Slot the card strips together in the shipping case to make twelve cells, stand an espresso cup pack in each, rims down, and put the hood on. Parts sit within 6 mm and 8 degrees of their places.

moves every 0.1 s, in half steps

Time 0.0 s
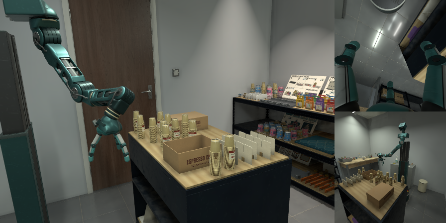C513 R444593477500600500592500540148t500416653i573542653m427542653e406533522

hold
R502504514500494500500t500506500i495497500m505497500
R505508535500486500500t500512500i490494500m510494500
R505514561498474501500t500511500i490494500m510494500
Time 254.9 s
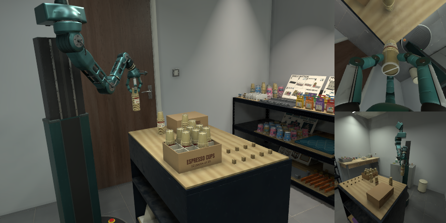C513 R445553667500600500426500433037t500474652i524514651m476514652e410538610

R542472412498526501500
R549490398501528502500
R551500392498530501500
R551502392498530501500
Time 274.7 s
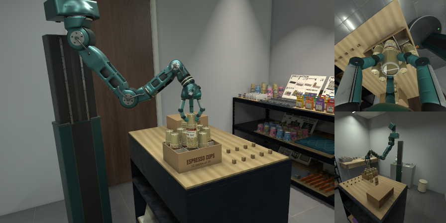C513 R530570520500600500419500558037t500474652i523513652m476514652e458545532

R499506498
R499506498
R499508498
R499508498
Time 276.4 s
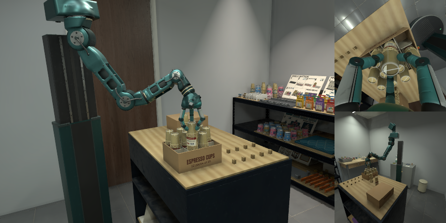C513 R530581520500600500419500558037t500474652i523513652m476514652e454547531

R500570500
R500558500
R497544499
R500532500
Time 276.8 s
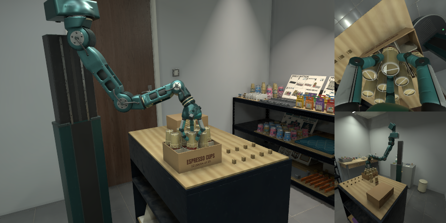C513 R530594519499600500419499558037t500474652i523513652m476514652e451549532

R500520500
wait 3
Rt500509497i488493495m512493496
Rt500503499i496498499m504498499
Rt500499500i501500500m499500500
Rt500499500i501501500
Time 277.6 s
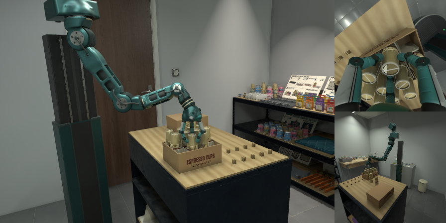C513 R530596519500600500419500558040t500473652i524514653m475515652e450549532

R500502500t500498500i501501500m499501500
Rt500498500i502501500m498501500
Rt500495500i504503500m496503500
Rt500495500i505503500
Ri503502500
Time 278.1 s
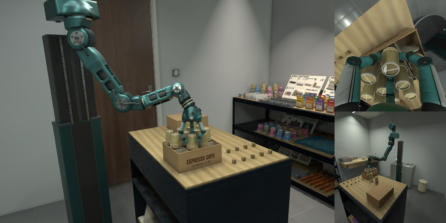C513 R530596520500600500419500558049t500468652i528516653m471517652e450549532

hold
Rt500499500
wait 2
R499480503t500495500i504503500m496502500
R501458506
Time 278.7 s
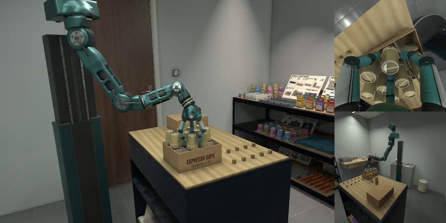C513 R530595520500600500419500558054t500465652i530517653m470518652e451549532

R503442521
R504438540m498501500
R508448567
R509468590
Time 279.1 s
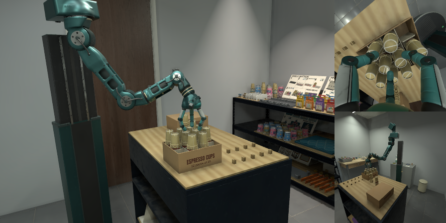C513 R531582530500600500419500558061t500461652i534520653m466520653e454547535

R510486607
R510494612
R512498611
R512500611
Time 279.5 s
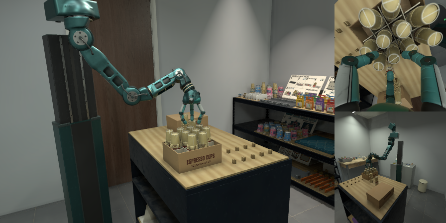C513 R533581553500600500419500558062t500461652i534520653m466520653e458544545

R512500611
R510500612
R511500609
R508500603
